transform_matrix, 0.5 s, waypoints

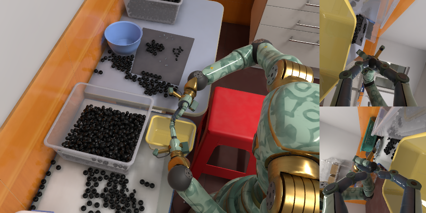R 344 -88 844, 26 96 -8, 38 -18 -91, 13, tips 0 -12 84, 0 12 85. L 346 -69 843, 31 -95 -4, 21 3 98, 4, tips 0 7 95, 0 -7 97. Camera 290 451 1604, 11 -60 -79, -97 -22 3
right matrix: 0.887 0.382 0.259 0.344 -0.205 -0.177 0.963 -0.088 0.414 -0.907 -0.079 0.844; gripper: 0.013; thumb: 0.000 -0.012 0.084; index: 0.000 0.012 0.085
left matrix: 0.930 0.205 0.306 0.346 0.308 0.025 -0.951 -0.069 -0.203 0.978 -0.039 0.843; gripper: 0.004; thumb: 0.000 0.007 0.095; index: 0.000 -0.007 0.097

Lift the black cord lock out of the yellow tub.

right matrix: 0.947 -0.187 0.261 0.344 -0.270 -0.026 0.962 -0.086 -0.174 -0.982 -0.075 0.846; index: 0.000 0.012 0.084
left matrix: 0.929 0.202 0.309 0.346 0.313 0.011 -0.950 -0.066 -0.195 0.979 -0.053 0.845; gripper: 0.000; thumb: 0.000 -0.002 0.091; index: 0.000 0.009 0.088
